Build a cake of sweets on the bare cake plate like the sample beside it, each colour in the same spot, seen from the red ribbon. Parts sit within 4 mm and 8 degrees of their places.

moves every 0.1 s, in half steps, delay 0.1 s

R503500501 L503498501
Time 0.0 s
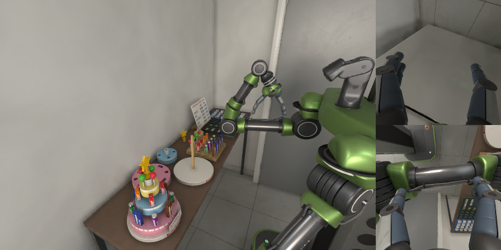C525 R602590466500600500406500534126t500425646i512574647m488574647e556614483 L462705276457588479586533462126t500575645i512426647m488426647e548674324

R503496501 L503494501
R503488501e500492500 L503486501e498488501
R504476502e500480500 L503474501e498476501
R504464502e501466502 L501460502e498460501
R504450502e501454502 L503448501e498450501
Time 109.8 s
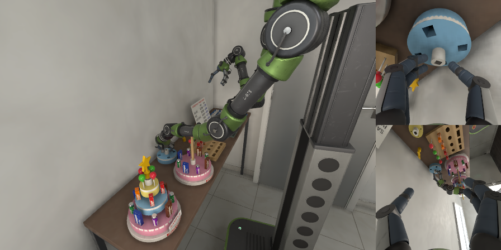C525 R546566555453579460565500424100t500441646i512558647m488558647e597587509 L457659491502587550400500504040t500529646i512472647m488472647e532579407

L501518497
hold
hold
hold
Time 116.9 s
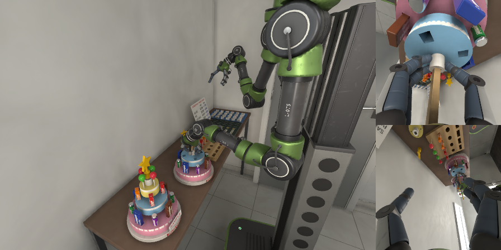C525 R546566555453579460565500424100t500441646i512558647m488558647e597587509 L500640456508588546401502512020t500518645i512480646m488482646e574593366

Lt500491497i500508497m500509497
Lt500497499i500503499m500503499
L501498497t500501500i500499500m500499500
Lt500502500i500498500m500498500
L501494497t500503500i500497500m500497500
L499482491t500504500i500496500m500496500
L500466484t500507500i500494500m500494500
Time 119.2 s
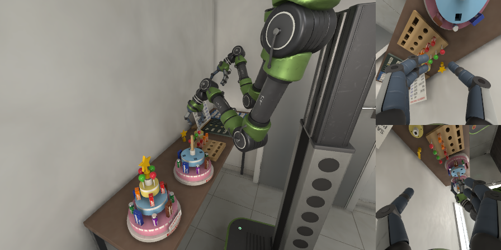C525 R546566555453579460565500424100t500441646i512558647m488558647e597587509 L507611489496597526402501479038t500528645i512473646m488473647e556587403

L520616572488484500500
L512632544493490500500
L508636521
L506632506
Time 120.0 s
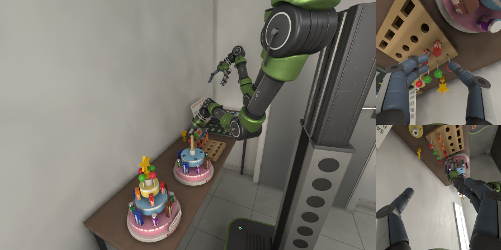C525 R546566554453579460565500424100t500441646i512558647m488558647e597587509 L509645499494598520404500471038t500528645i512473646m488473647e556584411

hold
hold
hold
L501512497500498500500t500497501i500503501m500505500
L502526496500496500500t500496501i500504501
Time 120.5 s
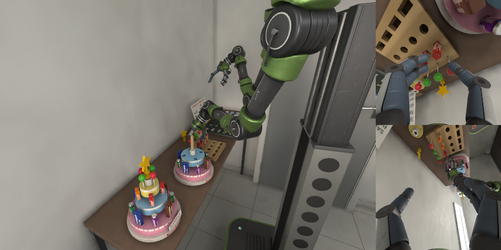C525 R546566555453579460565500424100t500441646i512558647m488558647e597587509 L509646500494598520404500471037t500528645i512473646m488473647e556584411

L502538496t500496500i500504500
L502540496501496502500t500495499i500504499m500504499
L501534497t500499500i500502500m500501500
L501528497i500501500
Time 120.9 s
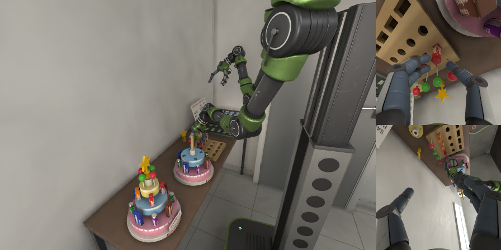C525 R546566555453579460565500424100t500441646i512558647m488558647e597587509 L509652499494598520405500469027t500523645i512478646m488478646e556584412

L501518497
hold
hold
hold
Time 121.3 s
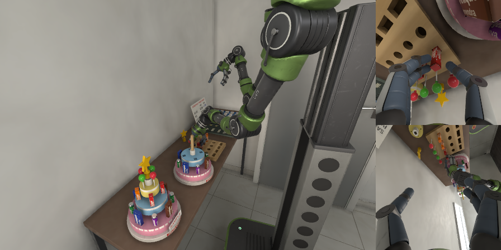C525 R546566555453579460565500424100t500441646i512558647m488558647e597587509 L509655499493598520405500469028t500523646i512478647m488478647e555583413

hold
Lt500495500i500505500m500505500
hold
Lt500494500i500505500m500505500
Lt500494500i500505500m500505500
Lt500495500i500505500m500505500
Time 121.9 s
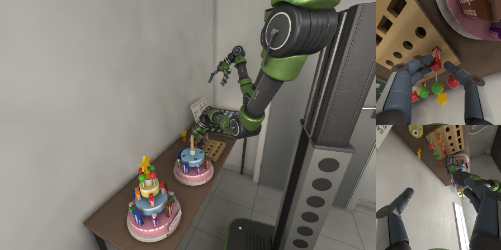C525 R546566555453579460565500424100t500441646i512558647m488558647e597587509 L509655499493598520405500469016t500517646i512483647m488483647e555583413

Lt500494500i500505500m500505500
Lt500499500i500506500m500506500
Lt500497499i500502499m500502499
Lt500494497i500504498m500504498
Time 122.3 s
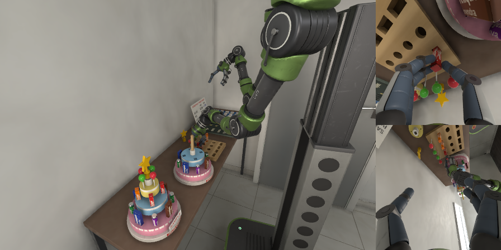C525 R546566555453579460565500424100t500441646i512558647m488558647e597587509 L509655499493598520405500469011t500515646i512487647m488487647e555583413

Lt500489495i500506497m500506497
L501490497i500507497m500507497
L501474497t500490496m500508497
L501456497i500507497
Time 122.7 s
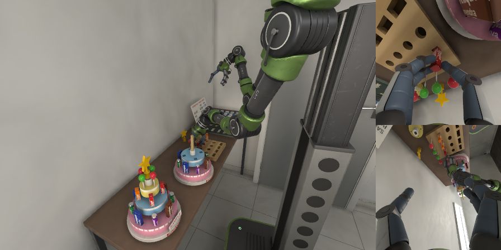C525 R546566555453579460565500424100t500441646i512558647m488558647e597587509 L509655499493598520405500469009t500513645i512487647m488487647e556583412

L501444495
L501436486500506500500
L500430469499514498500
L501420451501524497500
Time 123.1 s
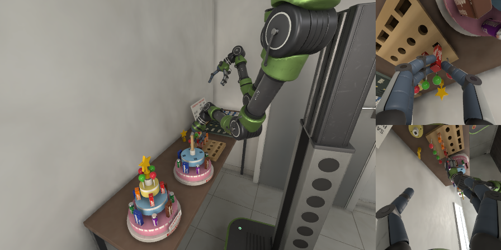C525 R546566555453579460565500424100t500441646i512558647m488558647e597587509 L509646499493598520405500470009t500513645i512487646m488487647e556585409

L502406429501532497500
L503396415501540497500
L501392404502542499500
L499394396502544499500
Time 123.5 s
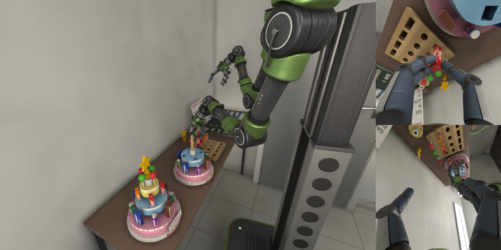C525 R546566554453579460565500424100t500441646i512558647m488558647e597587509 L509632488498598521401501487009t500513645i512487646m488487647e559590397

L496400391502544499500
L494406385500544500500
L493412379501544502500
L491428375501542502500
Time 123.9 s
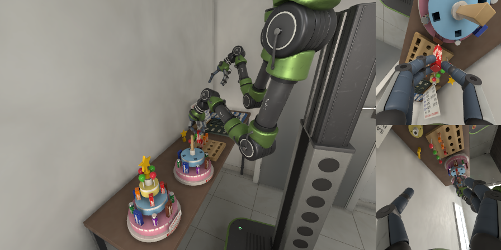C525 R546566554453579460565500424100t500441646i512558647m488558647e597587509 L509617472504598522401502510009t500513645i512487646m488487647e562593384

L487448373499542503500
L483480382499540503500
L479514398498538504500
L477544425499534503500
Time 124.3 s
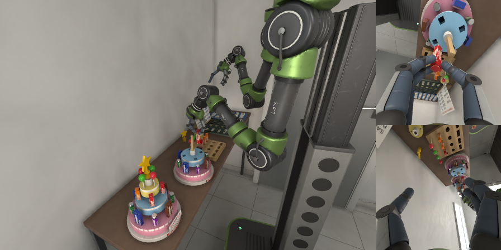C525 R546566554453579460565500424100t500441646i512558647m488558647e597587509 L507609453508598521405501532009t500513645i512487646m488487647e567594373

L478562451499528503500
L481568472498520501500
L488562484498512501500
L495548491
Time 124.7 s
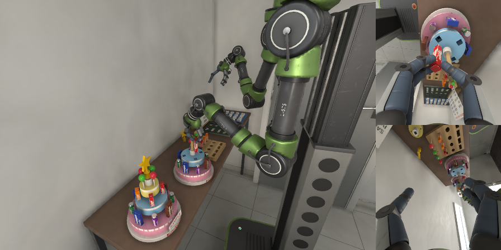C525 R546566554453579460565500424100t500441646i512558647m488558647e597587509 L503619445510598518411500546009t500513645i512487646m488487647e571594369

hold
hold
hold
hold
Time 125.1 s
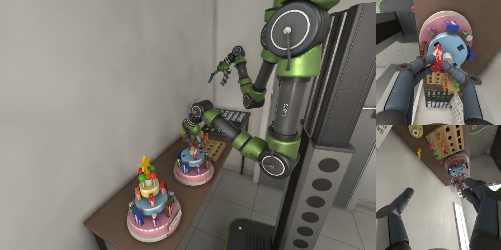C525 R546566554453579460565500424100t500441646i512558647m488558647e597587509 L503623445510598518412500547009t500513645i512487646m488487647e572594368

hold
L500504496501500497500
L500508496500500496500
L499514494
L500516496500500496500
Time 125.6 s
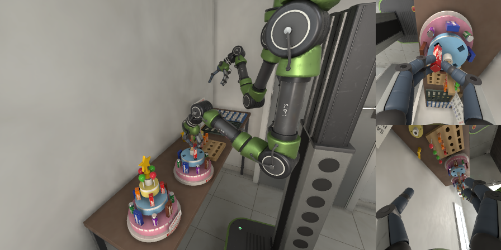C525 R546566555453579460565500424100t500441646i512558647m488558647e597587509 L503624444512598518412502547009t500513645i512487646m488487647e571594369

L500520496
L501522497
L501528497
L501532497
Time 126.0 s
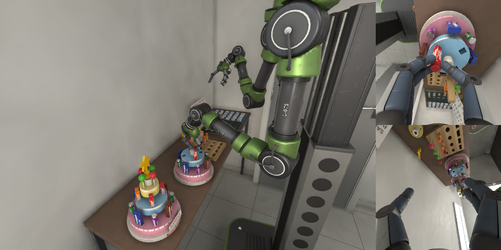C525 R546566555453579460565500424100t500441646i512558647m488558647e597587509 L502628444513598518412503547009t500513645i512487646m488487647e572594368

L501534497
L502534496
L503524498t500492497m500509496
hold
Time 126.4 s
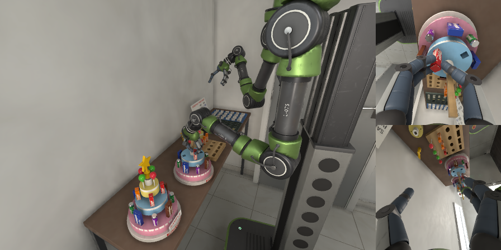C525 R546566555453579460565500424100t500441646i512558647m488558647e597587509 L502633444513598518412503547009t500513645i512487646m488487647e573594368

hold
L501500497
hold
hold
L501498497t500496499i500503499m500504499
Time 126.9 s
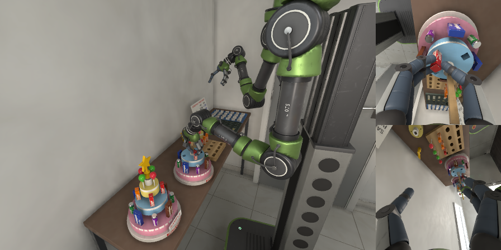C525 R546566555453579460565500424100t500441646i512558647m488558647e597587509 L503634444513598518412503547009t500513645i512487646m488487646e573594367

L501496497t500499500i500501500m500500501
Lt500501500i500498500m500498500
L501492497t500503500i500497500m500497500
L501478497t500504499i500496499m500497499
L502462499t500508500i500493500m500493500
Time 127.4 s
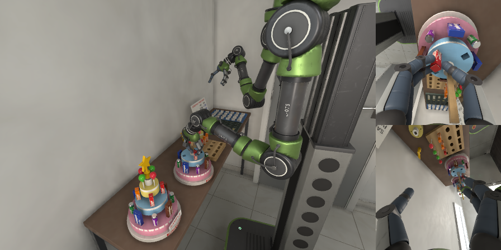C525 R546566555453579460565500424100t500441646i512558647m488558647e597587509 L503633444513598518412503547014t500516645i512485646m488484647e573594367

L506452499500498500500m500494500
L513452499502496499500
L534464498504488500500
L557478501507480500500
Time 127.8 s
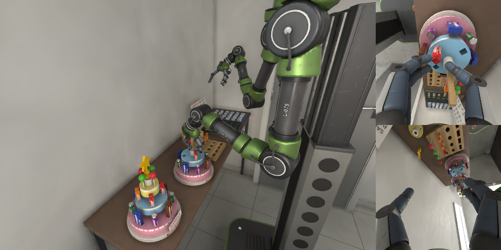C525 R546566555453579460565500424100t500441646i512558647m488558647e597587509 L503626445512598518411503546027t500523645i512479646m488479647e572594368

L581498510511472498500
L592510526513464499500
L588524557515462498500
L572534590516462500500
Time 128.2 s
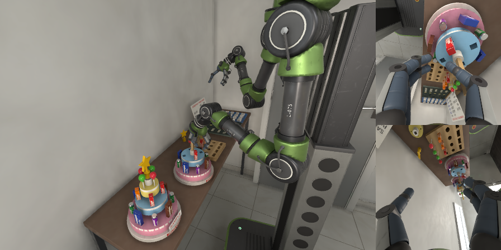C525 R546566554453579460565500424100t500441646i512558647m488558647e597587509 L515626447510596525405501532027t500523645i512478647m488478647e577593360

L550540619516464500500
L532542637516464500500
L517540646514464501500
L509538648512464500500
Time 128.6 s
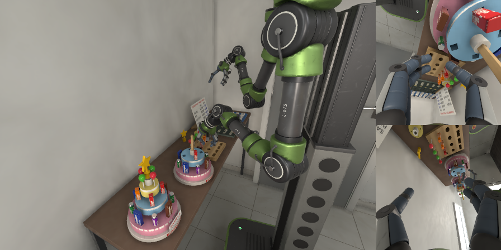C525 R546566555453579460565500424100t500441646i512558647m488558647e597587509 L523633468503594535401499510028t500523645i512478647m488478647e570594368

L503532650507466500500
L498526650502466499500
L495520652497468499500
L492518651495468499500
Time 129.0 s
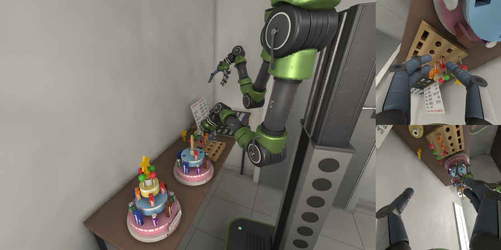C525 R546566555453579460565500424100t500441646i512558647m488558647e597587509 L522638489497593537400499494028t500523645i512478647m488478647e564592390

L493514646495468499500
L495512633495470499500
L498510606497476499500
L498512575497482499500
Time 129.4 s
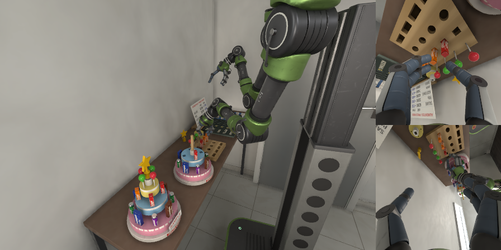C525 R546566555453579460565500424100t500441646i512558647m488558647e597587509 L521641514492594532403500476028t500523645i512478647m488478647e560582415

L500522544
L501530521
L501528506
hold
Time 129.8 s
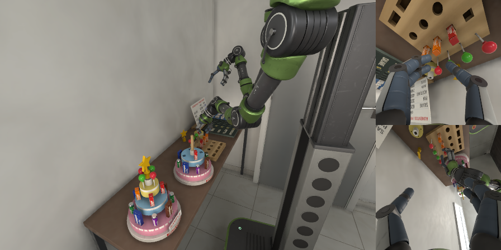C525 R546566555453579460565500424100t500441646i512558647m488558647e597587509 L521645520490595531404500471028t500523645i512478647m488478647e559577424

hold
hold
hold
hold
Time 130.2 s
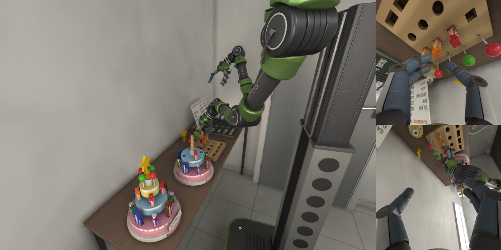C525 R546566555453579460565500424100t500441646i512558647m488558647e597587509 L521646520490594531404500471028t500523645i512478647m488478647e559577424

L501512497
L501528497
L501538497
L501540497
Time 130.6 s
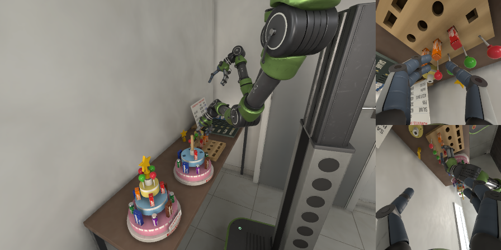C525 R546566554453579460565500424100t500441646i512558647m488558647e597587509 L521649520490594531404500471028t500523645i512478647m488478647e559576425

L501534497
L501528497
L502518496
hold
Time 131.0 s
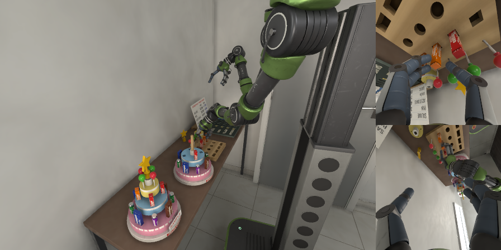C525 R546566555453579460565500424100t500441646i512558647m488558647e597587509 L521655520490594531404500471028t500523645i512478647m488478647e558575427

hold
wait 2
L501498497t500495500i500505500m500505500
hold
Lt500495500i500505500m500505500
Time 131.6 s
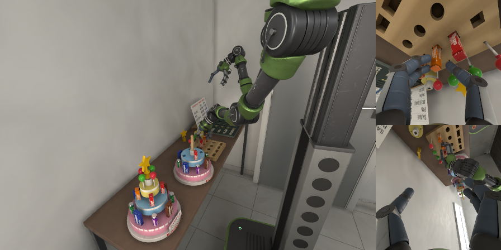C525 R546566555453579460565500424100t500441646i512558647m488558647e597587509 L521655520490594531404500471024t500521645i512480647m488480647e558575427

Lt500495500i500505500m500505500
Lt500495500i500505500m500505500
Lt500495500i500505500m500505500
Lt500499500i500505500m500506500
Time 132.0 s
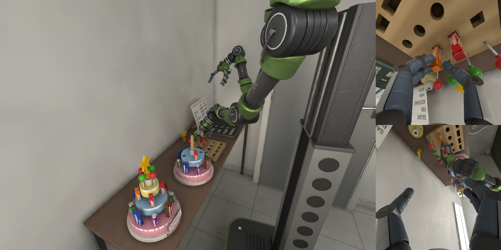C525 R546566555453579460565500424100t500441646i512558647m488558647e597587509 L521655520490594531404500471013t500515646i512486647m488485647e558575427

Lt500498499i500502499m500502499
Lt500494497i500504498m500504498
Lt500489495i500506497m500506497
L501488497m500507497
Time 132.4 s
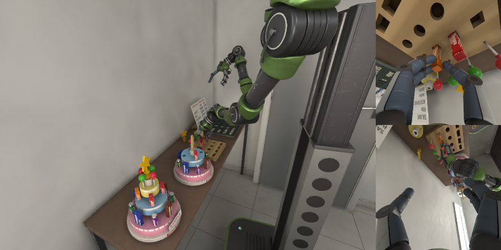C525 R546566555453579460565500424100t500441646i512558647m488558647e597587509 L521655520490594531404500471011t500515645i512487647m488487647e558575427

L501472497
L501454497t500491497i500507497
L498442497
L485428495502506499500
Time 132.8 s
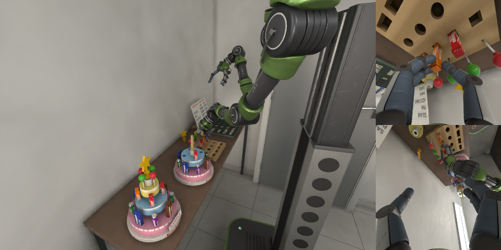C525 R546566555453579460565500424100t500441646i512558647m488558647e597587509 L521651520490594531404500471010t500514645i512487646m488487647e558577425

L466416490506514499500
L445408474509524499500
L430404453507530500500
L425414424504534500500
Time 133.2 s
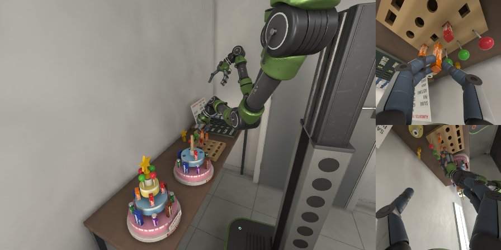C525 R546566555453579460565500424100t500441646i512558647m488558647e597587509 L515639519494594535402501479009t500513645i512487646m488487647e556581417

L425430398500536500500
L428446382497536499500
L429458372494536501500
L430464370494534501500
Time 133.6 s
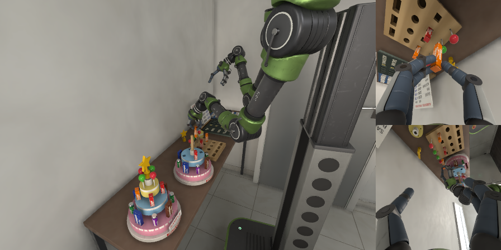C525 R546566554453579460565500424100t500441646i512558647m488558647e597587509 L504628504501594535400502498009t500513645i512487646m488487647e554587404

L430468367494534501500
L434470365494534501500
L434472362495534503500
L439472362495534503500
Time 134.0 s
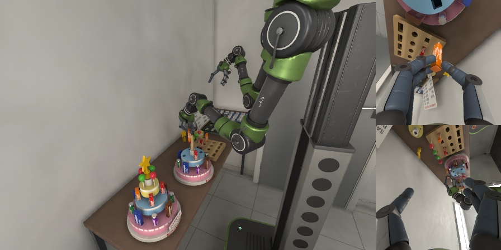C525 R546566555453579460565500424100t500441646i512558647m488558647e597587509 L493623483507595531401502516009t500513645i512487646m488487647e554590392

L443472364498534504500
L458476374499534503500m500508497
L480484388501534502500
L501492411503530501500
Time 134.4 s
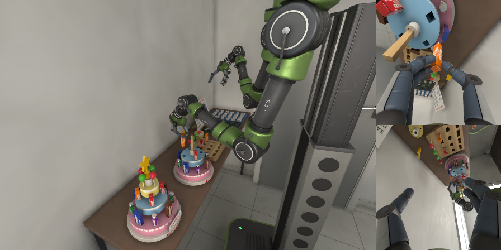C525 R546566554453579460565500424100t500441646i512558647m488558647e597587509 L484619461512595529407501536009t500513645i512487646m488487647e555592383

L517502434504524500500
L519514458
L516526476502508499500
L509530488
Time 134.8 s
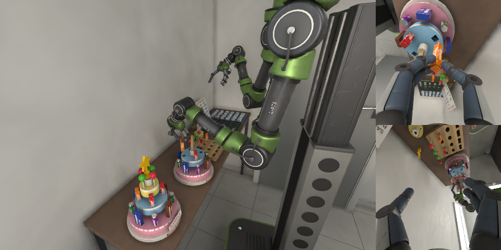C525 R546566554453579460565500424100t500441646i512558647m488558647e597587509 L486620453514595529411500545009t500513645i512487646m488487647e560593378

L504522495
hold
hold
hold
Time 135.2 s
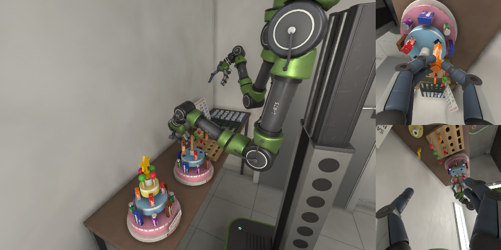C525 R546566555453579460565500424100t500441646i512558647m488558647e597587509 L487623453515595529411500546009t500513645i512487646m488487647e560593378

hold
L502502496499502498500
L502506496496504498500
L501512497495506496500
L501516497t500493498
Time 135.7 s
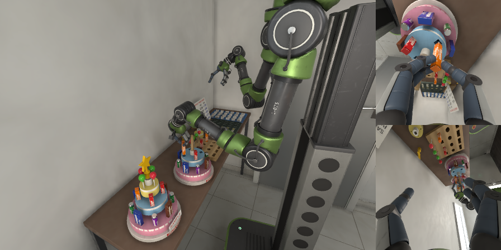C525 R546566554453579460565500424100t500441646i512558647m488558647e597587509 L487624452516595528412502547009t500513645i512487646m488487647e560593378

L502518499
L502522499
L502528499
L501532497
